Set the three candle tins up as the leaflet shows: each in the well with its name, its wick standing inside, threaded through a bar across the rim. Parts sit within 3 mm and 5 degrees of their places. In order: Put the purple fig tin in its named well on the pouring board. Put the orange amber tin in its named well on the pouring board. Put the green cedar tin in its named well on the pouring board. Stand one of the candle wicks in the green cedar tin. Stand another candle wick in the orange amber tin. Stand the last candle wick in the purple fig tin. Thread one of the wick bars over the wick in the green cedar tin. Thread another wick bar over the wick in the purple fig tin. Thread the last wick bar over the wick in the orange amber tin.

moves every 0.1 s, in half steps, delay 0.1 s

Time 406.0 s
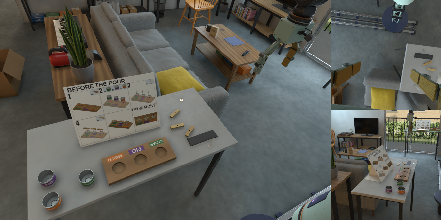C547 R643637454500600500409500459176e667467376

hold
B500504500
B500514500
B500527500
B499540500
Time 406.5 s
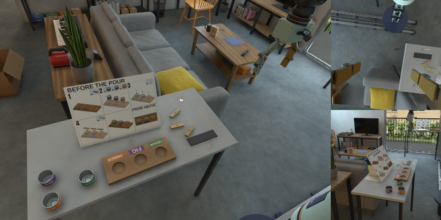C547 R638637452499600500409499459176e662467374

B499551500
B500557500
B500560500
B499558500
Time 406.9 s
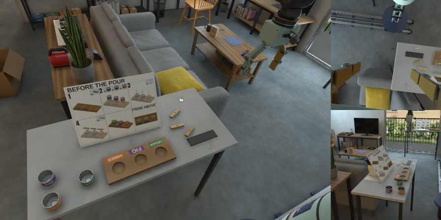C547 R617637442500600500409500459176e641467364

B499553500
B500545500
B500534500
B500520500
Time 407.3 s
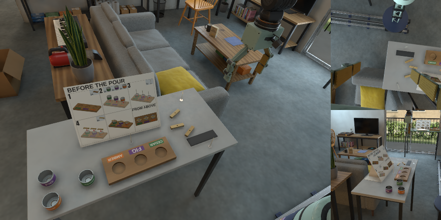C547 R599637434501600500409501459176e623467356

hold
hold
hold
hold
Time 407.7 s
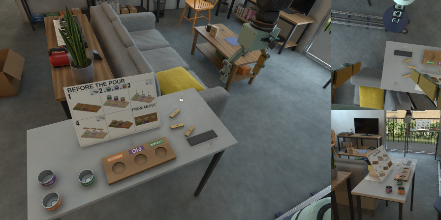C547 R598637433500600500409500459176e622467355

hold
hold
R488502495500500500460
R474508489500500500460
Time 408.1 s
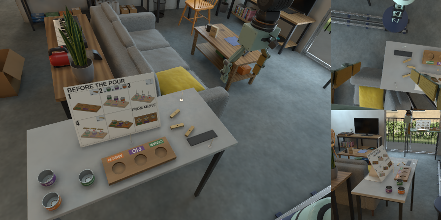C547 R598637433500600500409500459176e622467355

R451514476500500500460
R433520467500500500460
R415522459500500500460
R404524455500498500460
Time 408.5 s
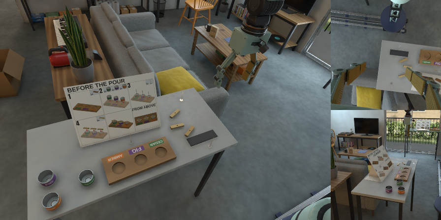C547 R584641427501600500409501459136e614469354

R402526454501498502460
R402526454499500503460
R403526454497500504469
R402526454
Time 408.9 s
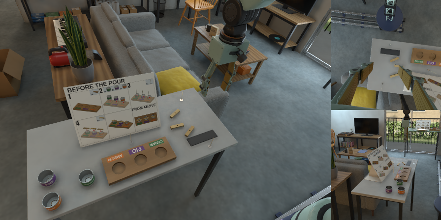C547 R564647417502600500409502458084e601471352

R402526452
R402526452
R402528454
R402526454
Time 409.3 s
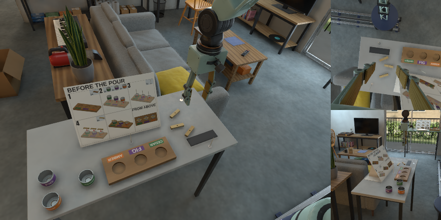C547 R543652407502600500409502458082e587475350

R402526454
R403526454
R402528454500498504500
R402528454
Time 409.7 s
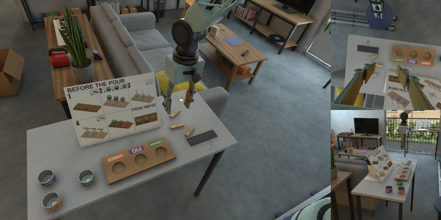C547 R523658398502600500409502458082e573480347

R401526453
R402526454
R402526454
R402526454
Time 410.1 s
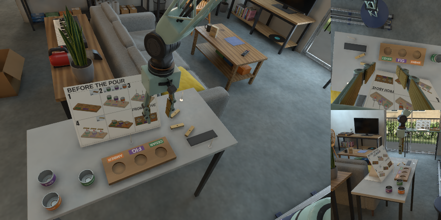C547 R505663389502600501410502457082e563485344

R402526454
R402526454
R400528455
R402528454
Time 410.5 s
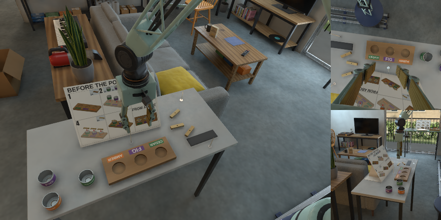C547 R481669378502600501409502458082e546495338

R402526454
R402526454
R402528454
R400528455
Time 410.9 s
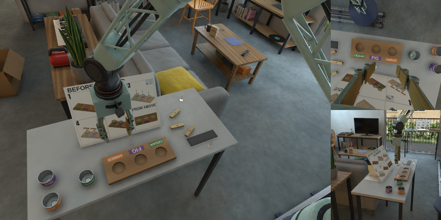C547 R461675369502600500409502458082e533505332

R403526456
R403526456500498504500
R402528454
R402528454
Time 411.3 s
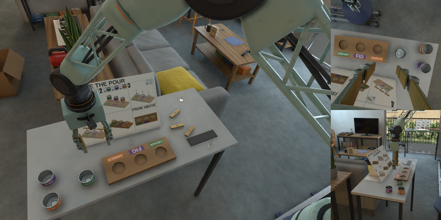C547 R440680359502600500410502457082e520517326

R403528456
R402528454
R400528455
R400528455
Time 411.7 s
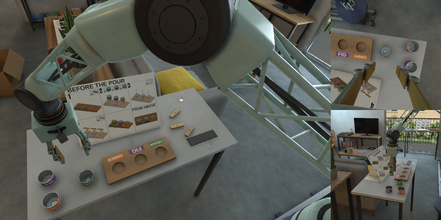C547 R420686349503600500410502457082e509532320

R401530457
R403532458
R412536462
R427540468
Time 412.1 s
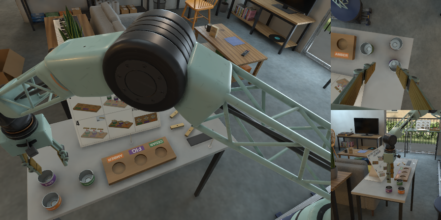C547 R400692340503600500410503457082e498551314

R455538483
R481530494
R496516502
hold
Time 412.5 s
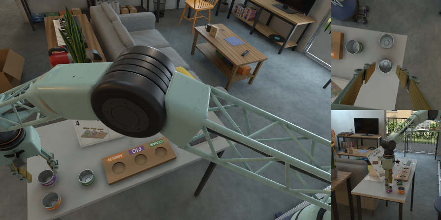C547 R394699337502600501410502457082e495559313

hold
hold
hold
hold
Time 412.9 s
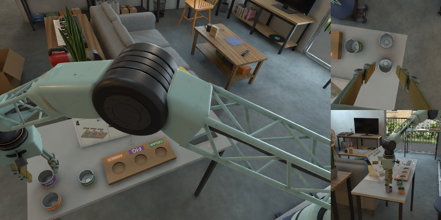C547 R394699338500600500410500457082e495558313

R502508499
R502518499
R502532499
R501538502
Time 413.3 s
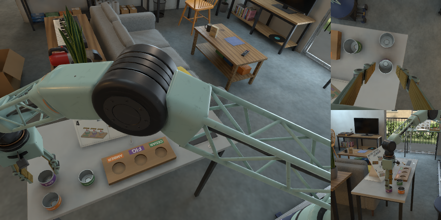C547 R394702337500600500410500457082e495560313

R501536502
R500526500
R499512498
R500504500
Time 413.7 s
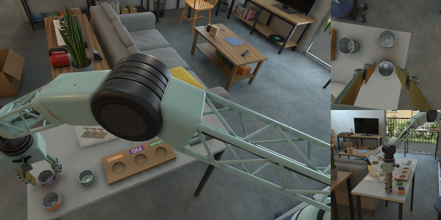C547 R395708338501600500410501457082e494564313

hold
hold
hold
R499500498500500500460
R500500500500500500460
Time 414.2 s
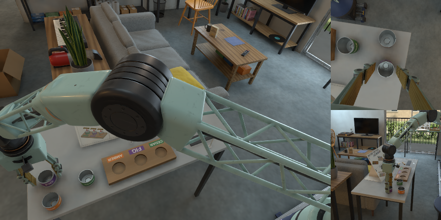C547 R395708338500600500410500457082e494564313

R500500500500500500460
R500500500500500500460
R500500500500500500460
R500500500500500500490
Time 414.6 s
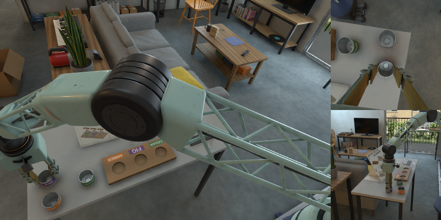C547 R395708338500600500410500457057e494564313

R500498500498500501490
R500488500498500501490
R501472502
R508446503
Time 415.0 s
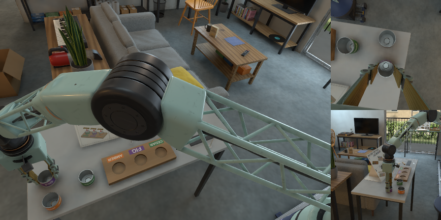C547 R395707338500600500410500457056e494562314

R521428505
R548424513
R574436520
R594460528
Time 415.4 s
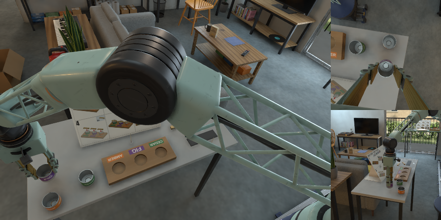C547 R401693339498600500410499457056e502543315

R603480529500500496500
R606496530
R606502530
R607506532
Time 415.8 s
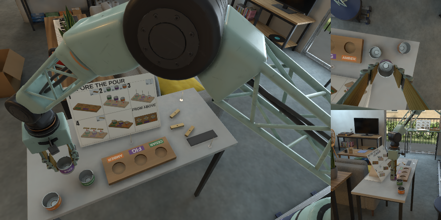C547 R423689345497600501410498457056e512526319

R607508532
R607506532
R607504532
R607506532
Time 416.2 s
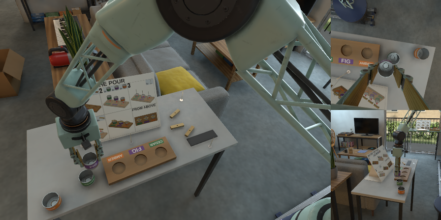C547 R442690351498600500410498456056e519518323

R606506530
R606506530
R606506530
R604510531
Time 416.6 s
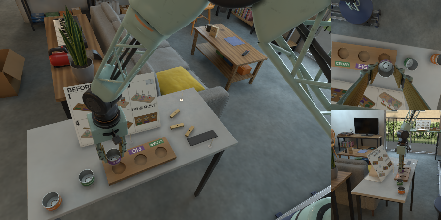C547 R468691358498600500410498456056e530508331

R602514530
R585522523
R561528518
R531532508
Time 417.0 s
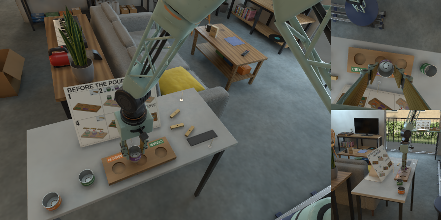C547 R486694363498600500410498457056e535505337

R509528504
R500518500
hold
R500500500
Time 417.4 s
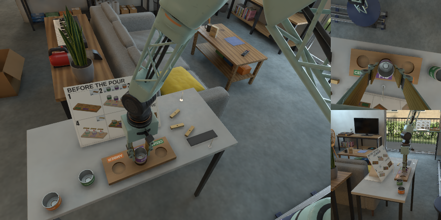C547 R490700364500600500410500456056e534508339

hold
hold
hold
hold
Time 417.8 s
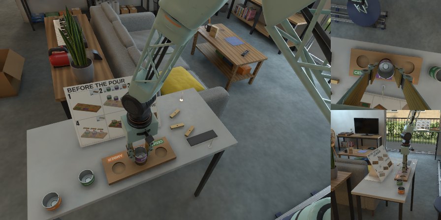C547 R490700365500600500410500457056e534508340

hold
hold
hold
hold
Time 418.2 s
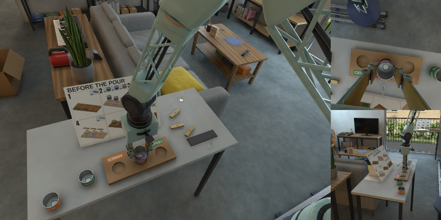C547 R490700365500600500410500457056e534508340

hold
R496504509
R491508521
R485514532
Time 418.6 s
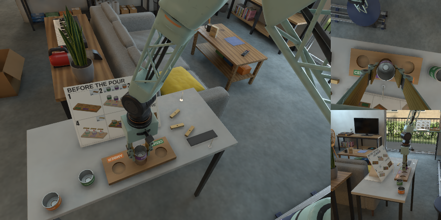C547 R489700366500600500410500457056e533509341

R482516539
R485522532
R490524523
R495520512
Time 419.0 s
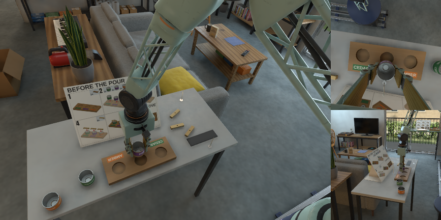C547 R486703372501600499410500457056e532514345

R499516503
R501512497
R501508497500500500518
R500502500
